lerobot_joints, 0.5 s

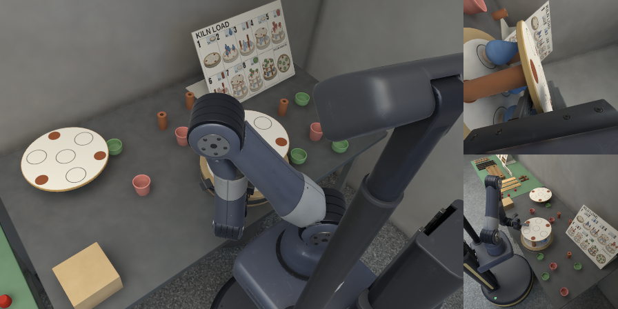R joints -48 49 133 -83 90 92, 350 -10 146, 66 -75 0, 0 0 100, 30. Torso joints 427. Base. Camera -151 501 974, 48 -44 -75, -61 -79 7
{"j1.pos": -47.8, "j2.pos": 49.4, "j3.pos": 133.1, "j4.pos": -83.4, "j5.pos": 89.6, "j6.pos": 92.5, "grip.pos": 28, "t1.pos": 426.6, "forward.pos": 0.0, "left.pos": 0.0, "turn_left.pos": 0.0}

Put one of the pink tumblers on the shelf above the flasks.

{"j1.pos": -66.1, "j2.pos": 47.9, "j3.pos": 129.3, "j4.pos": -65.2, "j5.pos": 91.1, "j6.pos": 87.5, "grip.pos": 64, "t1.pos": 426.5, "forward.pos": -0.1, "left.pos": 0.1, "turn_left.pos": 0.0}
